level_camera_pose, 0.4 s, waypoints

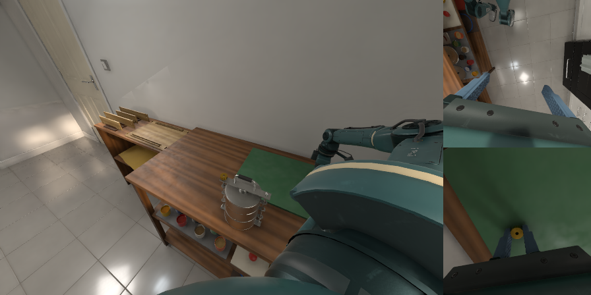R 459 524 511, 1 100 -1, -55 0 -83, 24. L -464 215 5, 0 100 0, -79 0 -62, 110. Base. Head -38 36. Camera 549, 0 59 81, 100 0 0
R615631378501600499445500417024 L384554251500600500421500438110 B500500500 E500500

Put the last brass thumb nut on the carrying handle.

R612621378501600499443500418000
